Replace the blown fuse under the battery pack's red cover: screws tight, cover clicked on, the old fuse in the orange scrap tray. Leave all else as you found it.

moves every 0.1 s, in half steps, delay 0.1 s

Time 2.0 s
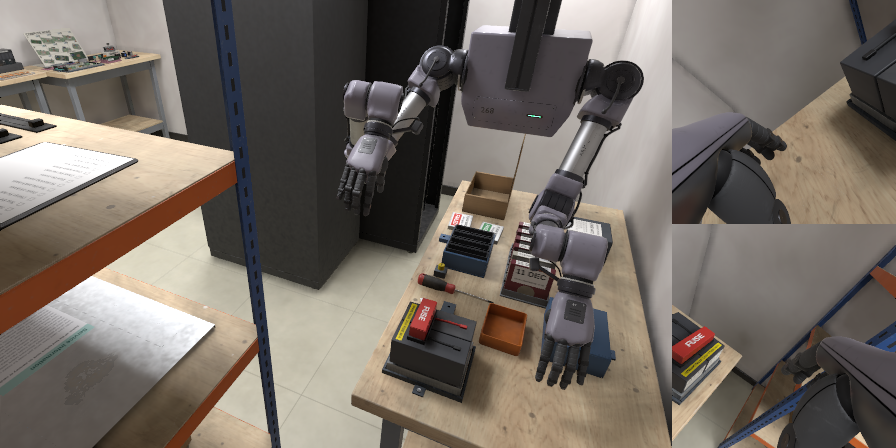C531 R522612465500600500457500410096t515488623i526605624m505606625r484606622l460602603e524623540 L608666398500600500543500590096t515512623i526395624m505394625r484394622l460398603e644636494

hold
R500496500 L500496500
R500488500e500488500 L500488500e500488500
R500474500e501474502 L500474500e500474500
R500462500e501462502 L499462498e500460500
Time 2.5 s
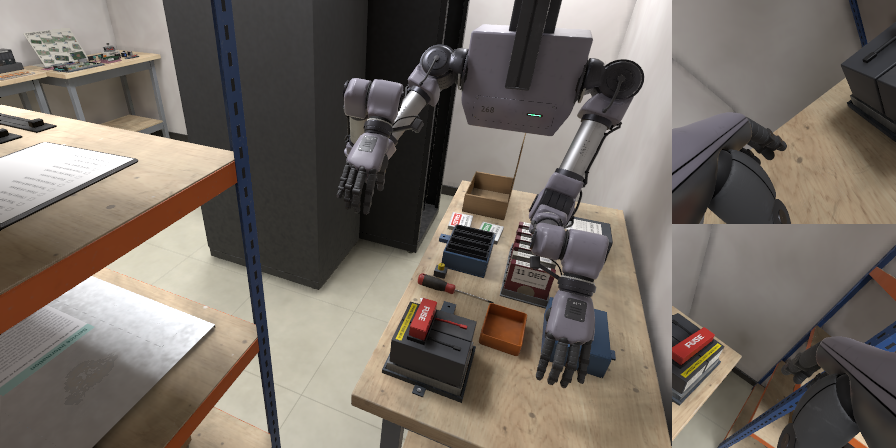C531 R522610465500600500457500410096t515488623i526605624m505606625r484606622l460602603e524622539 L608664398500600500543500590096t515512623i526395624m505394625r484394622l460398603e644635494

R500454500e499456498 L500454500e499456498
R500446500e498450494 L500446500e497454499
R500448500e498452494 L500448500e497454499
R500454500e499456498 L500454500e499456498
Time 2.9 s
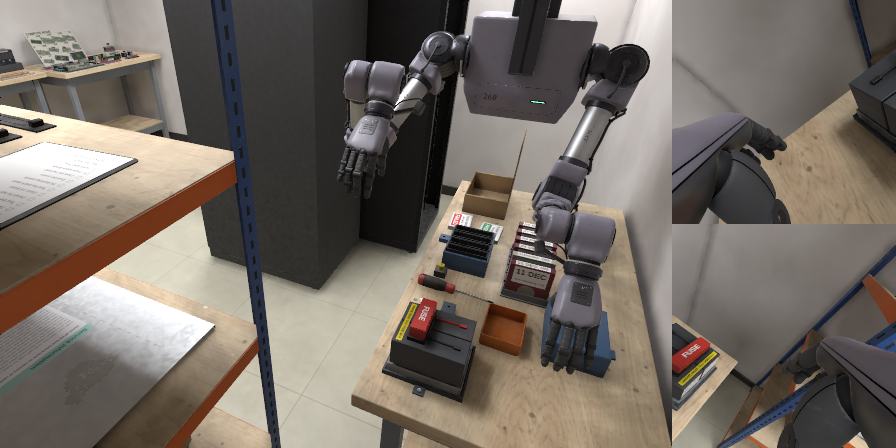C531 R522599465500600500457500410096t515488623i526605624m505606625r484606622l460602603e523613539 L608654398500600500543500590096t515512623i526395624m505394625r484394622l460398603e643627494

R500458500e500456500 L500456500e500456500
R500456500e500456500 L500456500e500456500
R500460500e501458502 L500460500e500458500
R500460500e500460500 L500462500e500460500
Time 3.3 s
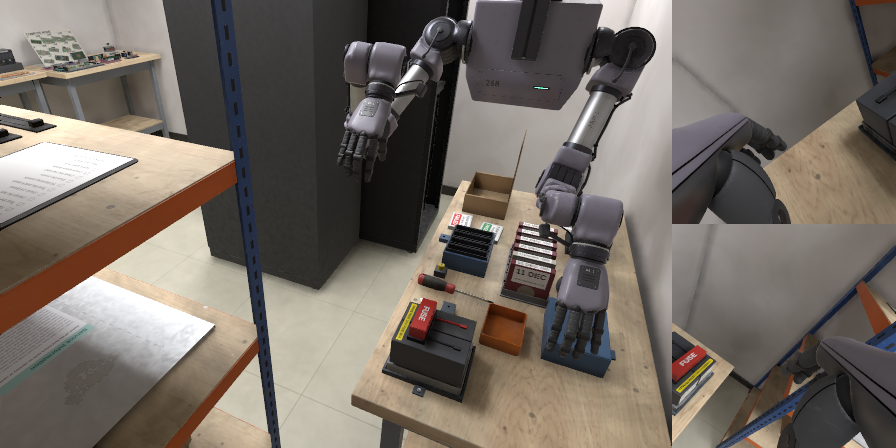C531 R521590465500600500457500410096t515488623i526605624m505606625r484606622l460602603e523604539 L608645398500600500543500590096t515512623i526395624m505394625r484394622l460398603e643617494

R500458500e500458500 L500458500e500458500
R500458500e500458500 L500456500e500458500
R500458500e501458502 L500458500e500458500
R500458500e500458500 L500458500e500456500
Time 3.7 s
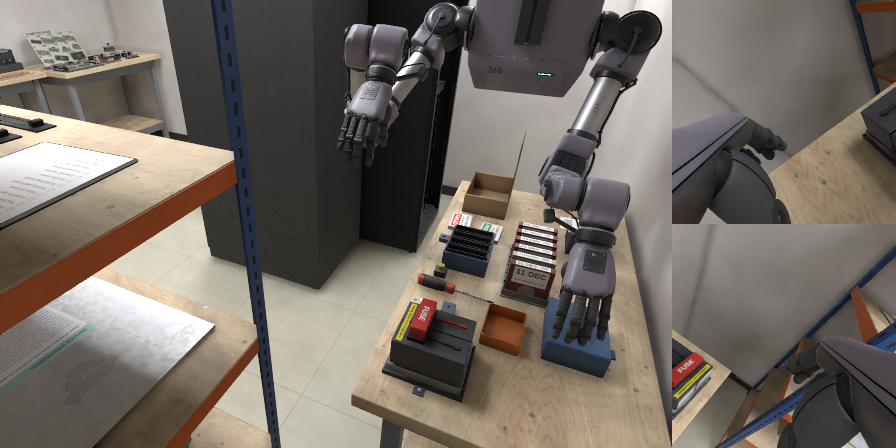C531 R522582465500600500457500410096t515488623i526605624m505606625r484606622l460602603e523595539 L608636398500600500543500590096t515512623i526395624m505394625r484394622l460398603e643609494

R500458500e500458500 L500458500e500458500
R500458500e500458500 L500458500e500458500
R500462500e501462502 L500464500e501460502
R500470500e504464505 L500470500e503460501
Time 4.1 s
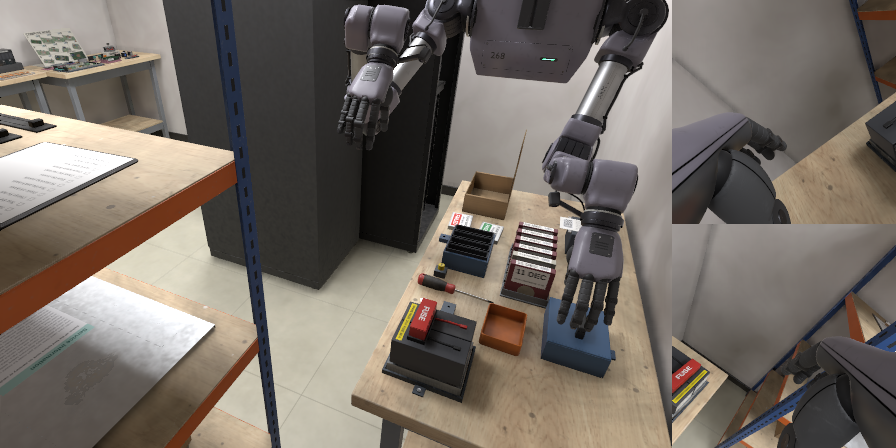C531 R521573465500600500457500410096t515488623i526605624m505606625r484606622l460602603e523586539 L608627398500600500543500590096t515512623i526395624m505394625r484394622l460398603e643600494

R500478500e504472507 L500478500e503468501
L500490500
hold
hold
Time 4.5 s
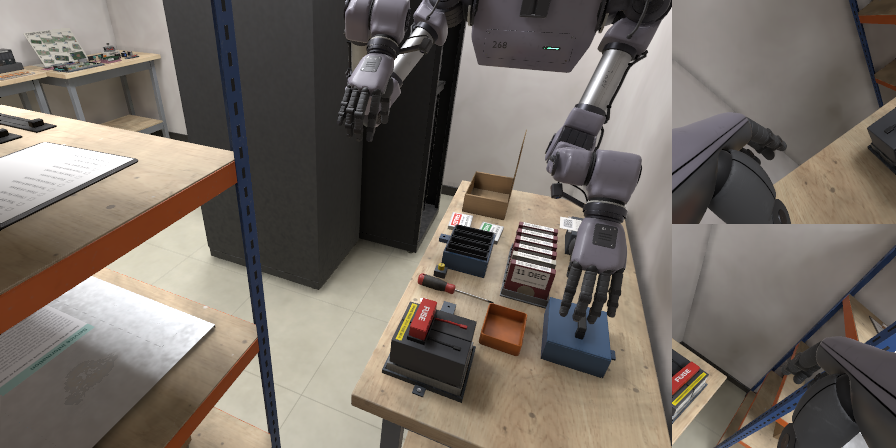C531 R522569465500600500457500410096t515488623i526605624m505606625r484606622l460602603e524581540 L608624398500600500543500590096t515512623i526395624m505394625r484394622l460398603e644594494

hold
L500498500
R501494497498500501500 L505502503502496499500
R502476493491498505500 L523510514511482501500
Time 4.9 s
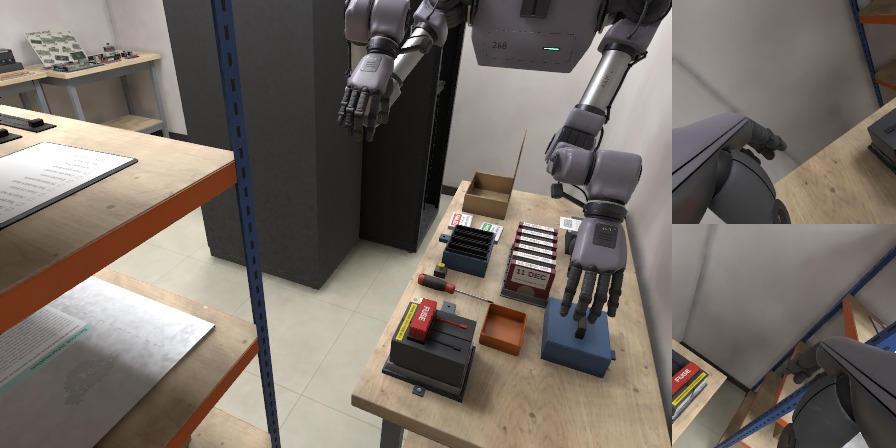C531 R522569465500600500457500410096t515488623i526605624m505606625r484606622l460602603e524581540 L608624398500600500543500590096t515512623i526395624m505394625r484394622l460398603e644594494

R502456487484496509500 L546518525521466501500
R503442482479496513500 L566524535527448500500
R503436482477494514500 L581526543531434498500
R504442486479494513500 L585524548530426497500
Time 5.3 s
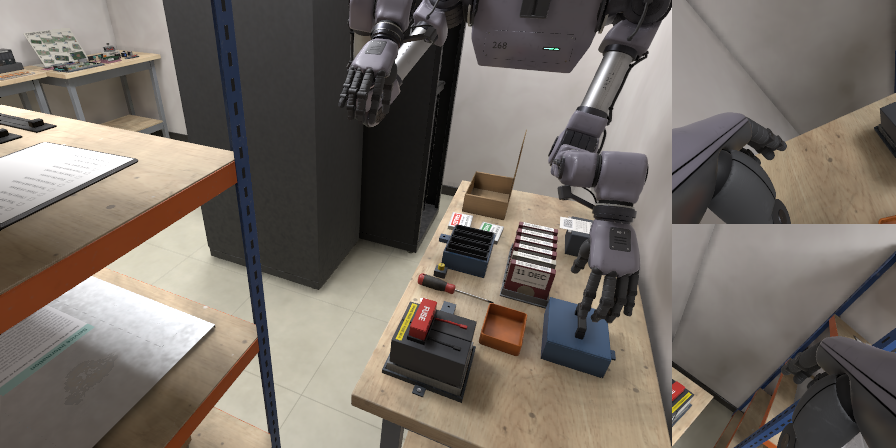C531 R522560461493599488460486410096t515488623i526605624m505606625r484606622l460602603e523579538 L618628405497599515516485598096t515512623i526395624m505394625r484394622l460398603e647596495

R505452490482496510500 L587520550527422493500
R504472494489498506500 L585514548522422491500
R501490497 L580508546517428488500
L567504539513438489500
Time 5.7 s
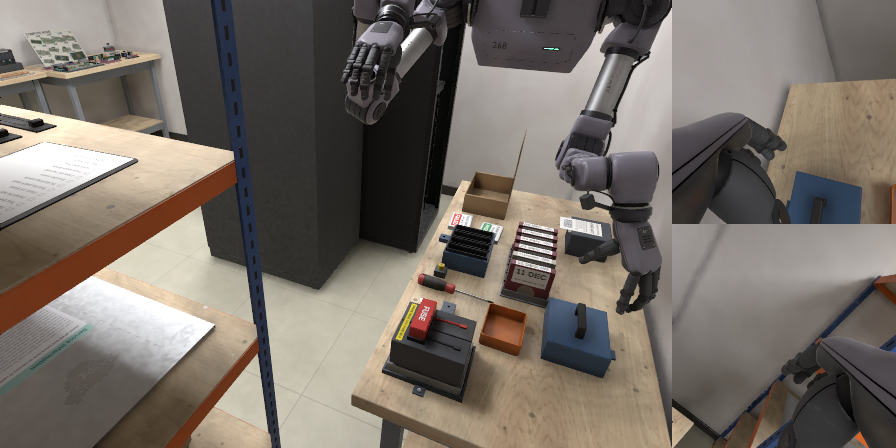C531 R522551459488597477463474411096t515488623i526605624m505606625r484606622l460602603e522577536 L636631415489595528463469588096t515512623i526395624m505394625r484394622l460398603e653599498

L550502530508452491500
L526500515504474494500
hold
hold
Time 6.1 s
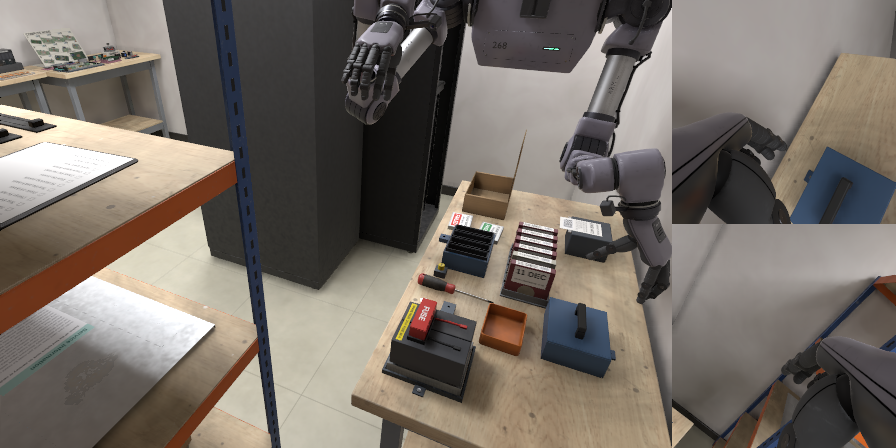C531 R522551459488597477463474411096t515488623i526605624m505606625r484606622l460602603e522577536 L644632420485594530438468572096t515512623i526395624m505394625r484394622l460398603e657600500

L500500500
hold
B502496500
B505488501
B508480501
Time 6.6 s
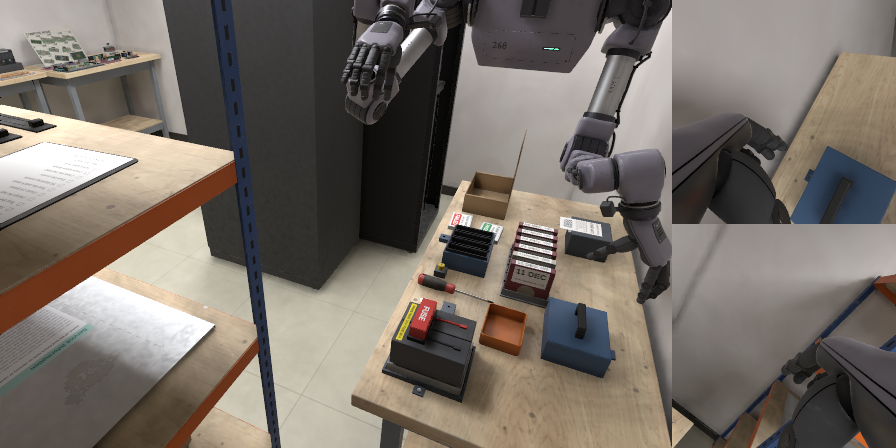C531 R522552459488597478463475411096t515488623i526605624m505606625r484606622l460602603e521577536 L644632420485594530438468572096t515512623i526395624m505394625r484394622l460398603e656600500

B511472501
B514464502
B517458503
B520452503
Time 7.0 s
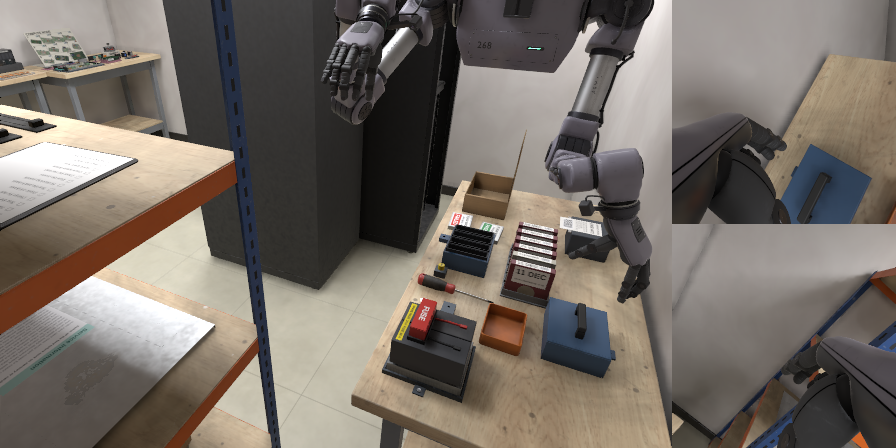C531 R511552459488597477464474410096t515488623i526605624m505606625r484606622l460602603e510577536 L633632421485594530438468572096t515512623i526395624m505394625r484394622l460398603e645600500

B522447503
B524442503
B526438503
B527434504
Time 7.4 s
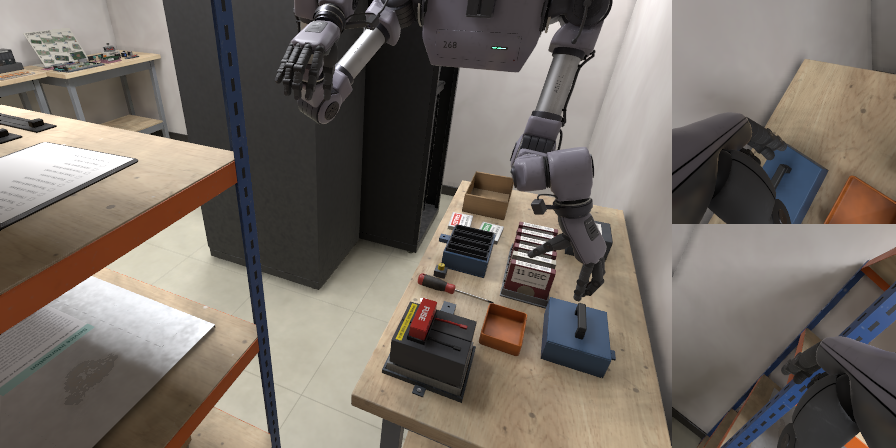C531 R488551459488597477464474410096t515488623i526605624m505606625r484606622l460602603e487577536 L611632422485594530437468571096t515512623i526395624m505394625r484394622l460398603e622600502

B528431504
B528432504
B528433504
B527434504
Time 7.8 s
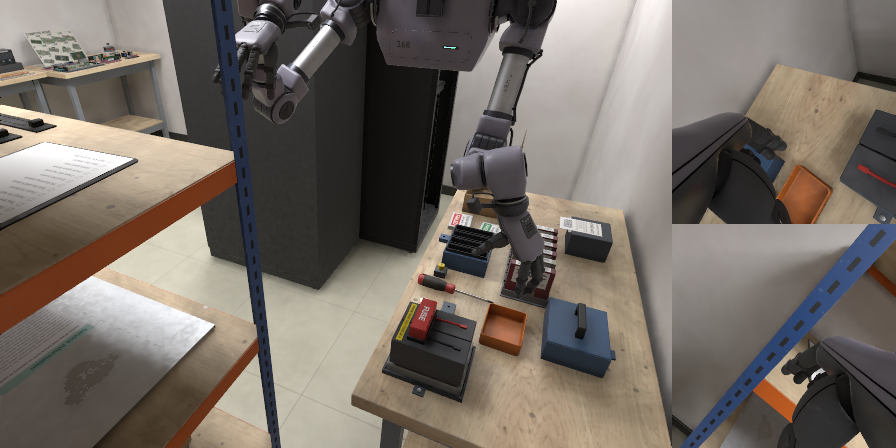C531 R459551460488597477465474410096t515488623i526605624m505606625r484606622l460602603e456577536 L582632424484594530437468570096t515512623i526395624m505394625r484394622l460398603e592600503

B527434503
B525438503
B524442503
B522446503
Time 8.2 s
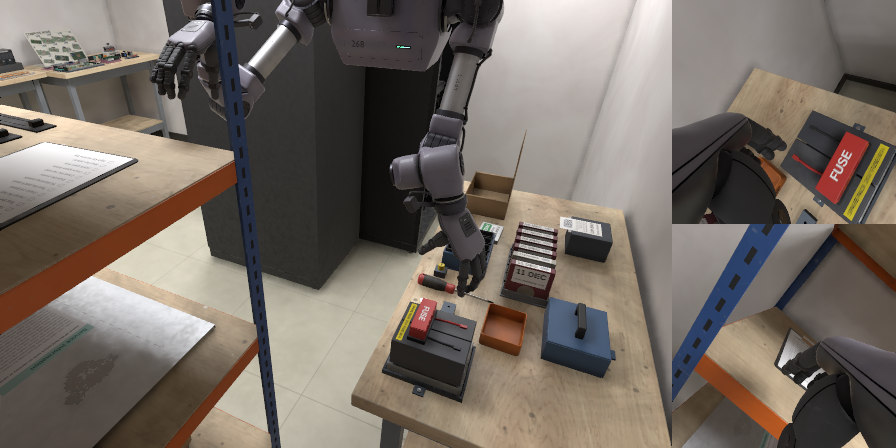C531 R430551459488597477466474409096t515488623i526605624m505606625r484606622l460602603e427577536 L554632425484594529436468570096t515512623i526395624m505394625r484394622l460398603e564600505

B520452503
B518457503
B514465502
B511472501
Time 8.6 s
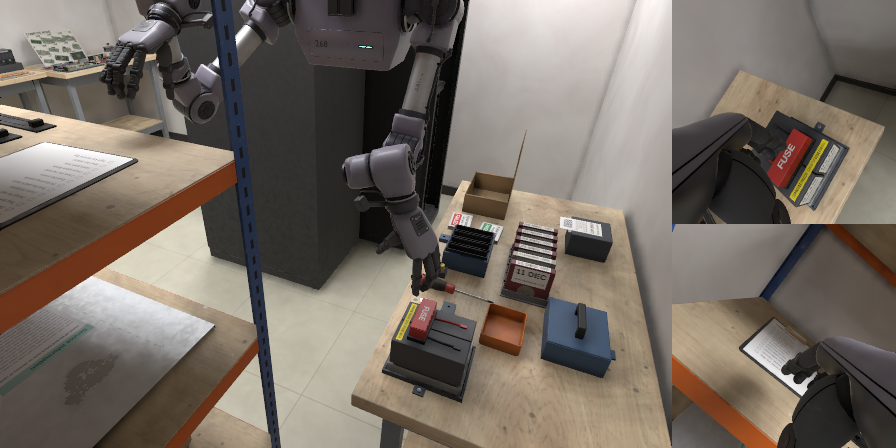C531 R409551459489597477467474409096t515488623i526605624m505606625r484606622l460602603e405577535 L532632425484594529435468569096t515512623i526395624m505394625r484394622l460398603e542600505

B508480501
B505487501
hold
hold
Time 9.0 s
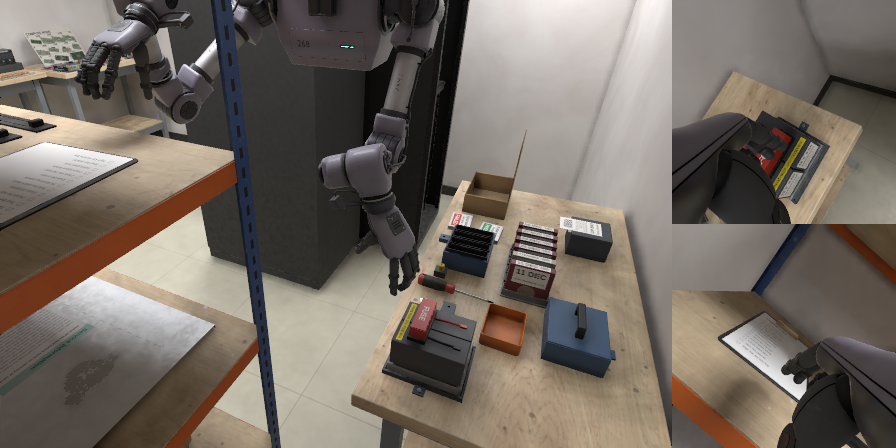C531 R399551459489597477467474409096t515488623i526605624m505606625r484606622l460602603e395577535 L523632426484594529435468569096t515512623i526395624m505394625r484394622l460398603e532600506

hold
hold
hold
hold
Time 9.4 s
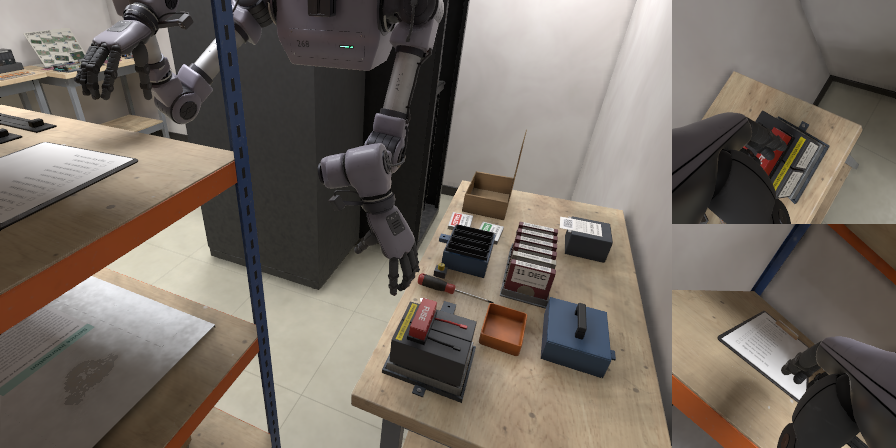C531 R399551459489597477467474409096t515488623i526605624m505606625r484606622l460602603e395577535 L523632426484594529435468569096t515512623i526395624m505394625r484394622l460398603e532600506

hold
Lr500502500
Lr502525500l502510504
Lr505555484l508539504
Lr504559458l512561482
Lr502539446l510552455
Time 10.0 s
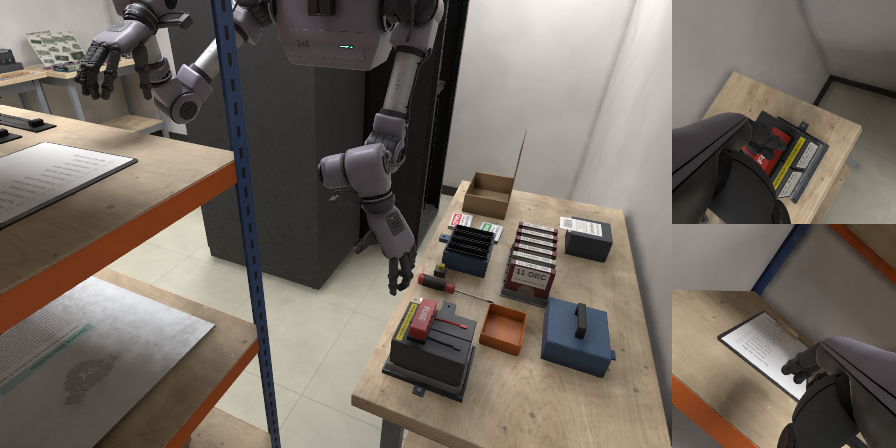C531 R399551459489597477467474409096t515488623i526605624m505606625r484606622l460602603e395577535 L523632426484594529435468569096t515512623i526395624m505394625r488435615l466424609e532600506

Lr500512463l504525457
Lr500502484
Lr500500495l500500493
L504502499499498498500t500498501i500502501m500502500l500500495
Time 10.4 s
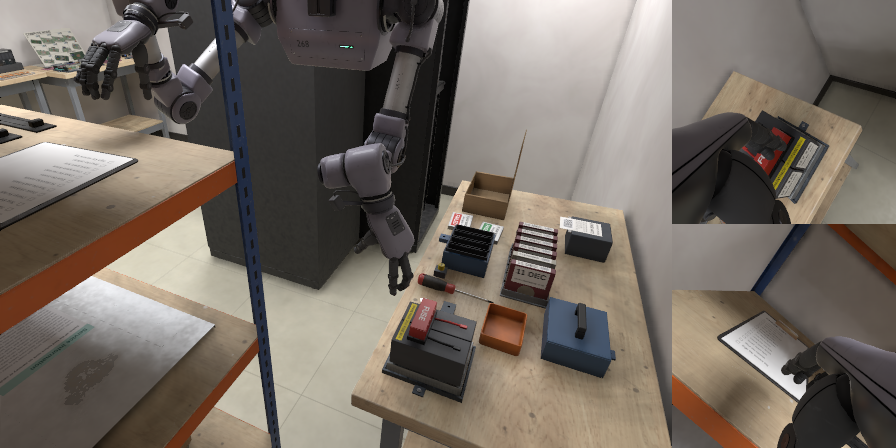C531 R399551459489597477467474409096t515488623i526605624m505606625r484606622l460602603e395577535 L523632426484594529435468569096t515512623i526395624m505394625r489460568l473463564e532600506

L520512491494490494500t500495501i499505501m500506500
L541524483488480489500t500492501i499508501m500509500l500499498
L562534476484470484500t500490501i499510500m500510500
L576538469479464480500t500489500i499510500m500511500
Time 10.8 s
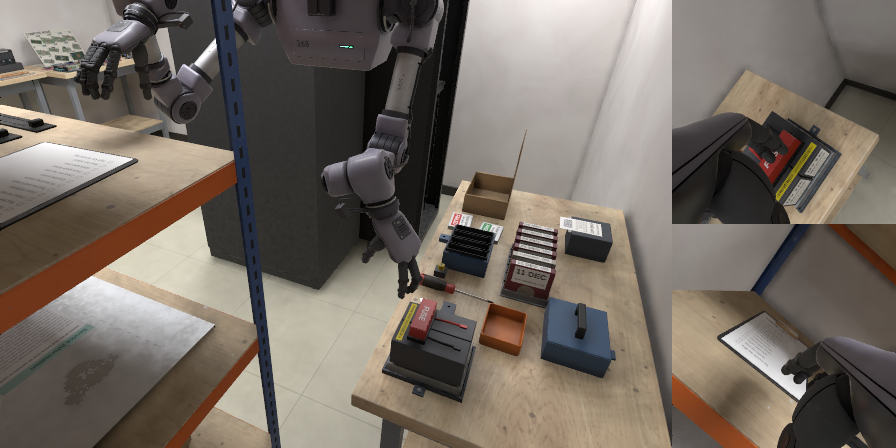C531 R399551459489597477467474409096t515488623i526605624m505606625r484606622l460602603e395577535 L529635423487596523427475564090t515506624i525402626m505401625r489460566l473463559e534601506

L577534471477466480500t500489500i499510500m500511500
L569530478477472482500t500489500i499510500m500511500
L557524482481478485500t500489500i499511500m500511500
L542516487484484488500t500499500i500501500m500503500
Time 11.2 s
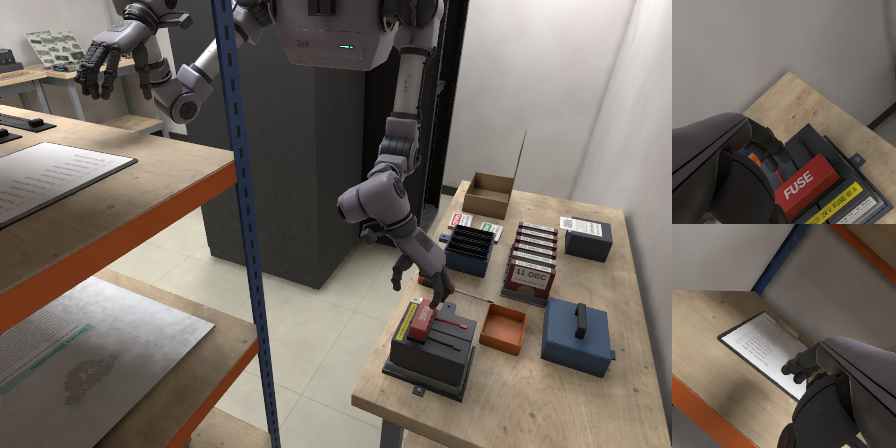C531 R399551459489597477467474409096t515488623i526605624m505606625r484606622l460602603e395577535 L544642417497600505412494547063t515492624i524415626m505415625r489460566l473462560e541602506

L525508492t500488499i500504500m500505499r500500499l500500499
Lt499500500i500502500m500502500r500501500l500500499
Lt500497500i500504500m500505500l500501500
Lt500496500i500503500m500502500r500500501l500500501
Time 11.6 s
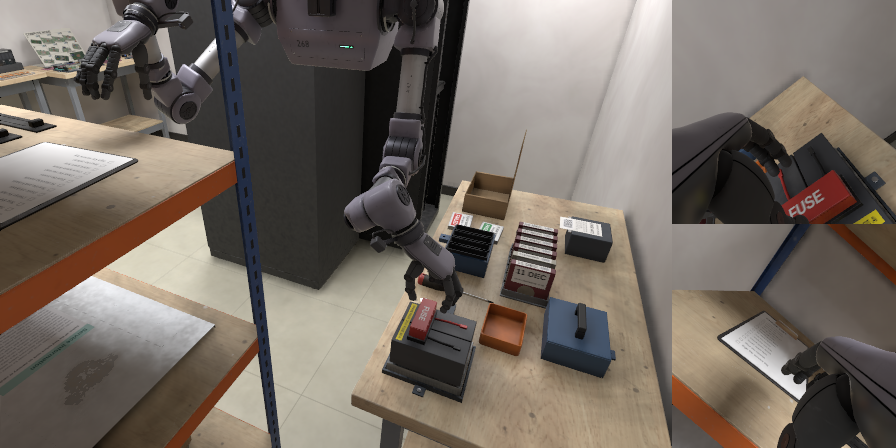C531 R399551459489597477467474409096t515488623i526605624m505606625r484606622l460602603e395577535 L549644415500600500410500543051t515485624i524420626m505420625r489460566l473462559e544602506

Lt501480497i499509499m500508498r500499498l500500499
Lt500499500i500502500m500501500r500499500l500499500
hold
Ll500500501
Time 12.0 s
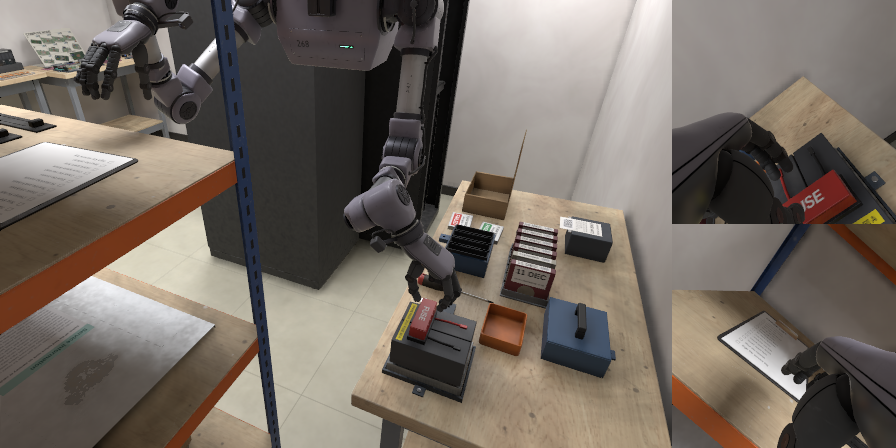C531 R399551459489597477467474409096t515488623i526605624m505606625r484606622l460602603e395577535 L548644415500600500410500543037t515477624i523425625m505425624r489460565l473462559e544602506

L500504500
L500518500t500501500
L500534500
L498546501
